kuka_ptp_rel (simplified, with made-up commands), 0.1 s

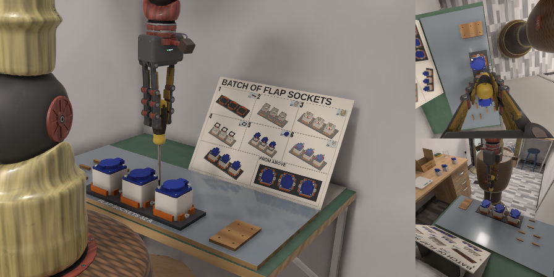R joints -20 2 31 99 0 48 -63, 506 171 256, 0 0 -100, -99 13 0, 31. Torso joints 280. Camera -309 -507 559, 79 53 -31, 57 -82 5

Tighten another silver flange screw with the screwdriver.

PTP_REL {A1 -0.05, A2 -0.05, A3 -0.02, A4 0.04, A5 0.01, A6 0.07, A7 -11.74}
GRIP(21.6)
